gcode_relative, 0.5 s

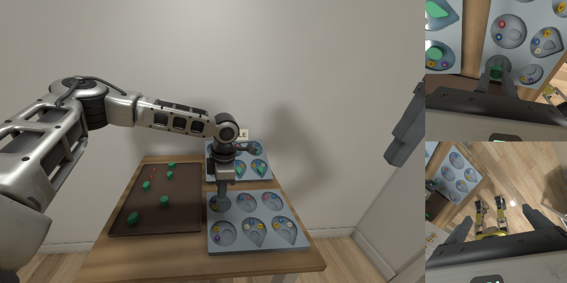R 344 -138 334, 0 0 -100, 0 -100 0, 110. L 448 171 65, 0 1 -100, -86 -51 -1, 25. Base. Camera 121 40 431, 78 39 -49, 44 -90 0

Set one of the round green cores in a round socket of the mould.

T2 G91 G1 X-2.4 Y-6.6 Z-5.8 A0.0 B0.0 C0.0 S19.8
